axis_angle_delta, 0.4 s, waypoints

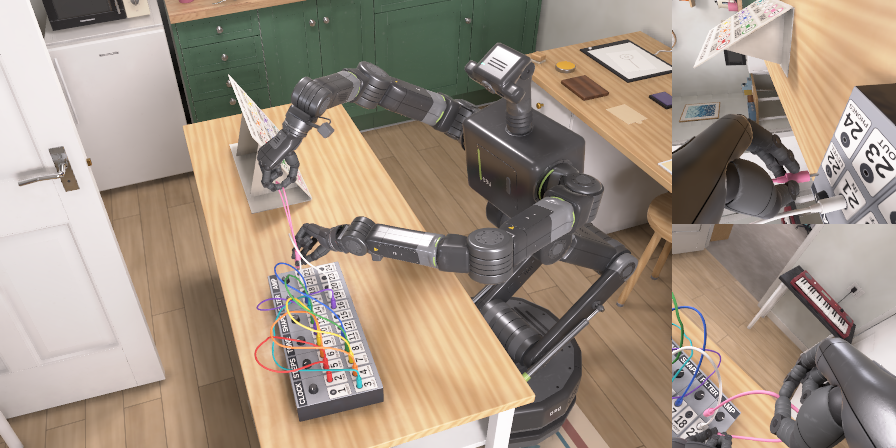R 677 -100 341, 0 0 -100, 100 -2 0, 0, tips 18 40 107, 19 52 108, 6 45 62, -10 43 56, -22 42 51. L 654 -107 107, 71 -25 -65, 28 96 -6, 4, tips 15 -36 124, 24 -55 126, 6 -55 125, -10 -42 56, -22 -41 51. Base. Camera 1112 1047 1213, -34 -70 -63, -87 49 -6

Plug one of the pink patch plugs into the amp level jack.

right position: -0.1 0.0 0.1; gripper: 0.0; thumb: 0.2 2.1 -1.6; index: 0.5 -2.0 -1.6; middle: 0.0 0.0 0.0; ring: 0.0 0.0 0.0; little: 0.1 -0.1 0.0
left position: -0.1 0.1 0.2; gripper: 0.0; thumb: 0.2 -1.5 -0.5; index: -0.2 0.7 -0.3; middle: 0.0 0.6 -0.3; ring: 0.0 0.0 0.0; little: 0.0 0.0 0.0
base: 0.0 0.0 0.0
